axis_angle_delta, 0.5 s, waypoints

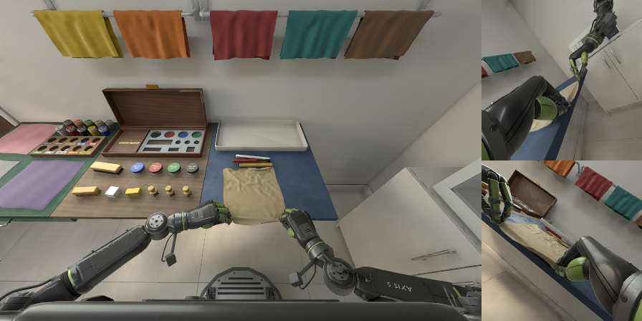R 323 -149 827, 52 25 -81, 78 24 58, 0, tips 14 40 125, 20 50 125, 4 46 125, -12 47 121, -28 49 109. L 320 50 825, 20 -63 -75, -22 71 -66, 0, tips 12 -42 124, 21 -50 126, 3 -51 126, -13 -47 122, -27 -49 110. Base. Head 0 49. Camera 98 0 1404, 66 0 -75, 0 -100 0

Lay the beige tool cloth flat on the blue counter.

right position: 0.1 -0.1 0.0; thumb: 0.4 2.2 -0.9; index: -0.1 -1.2 -0.5; middle: 0.1 -0.6 -0.3; ring: 0.0 0.0 0.0; little: 0.0 0.1 0.0
left position: 0.1 0.1 -0.1; rotation: 0.32 0.81 0.48 0.1; gripper: 0.0; thumb: 0.5 -2.2 -0.9; index: -0.1 1.2 -0.5; middle: 0.1 0.6 -0.3; ring: 0.0 0.0 0.0; little: 0.0 0.0 0.0
base: 0.0 0.0 0.0
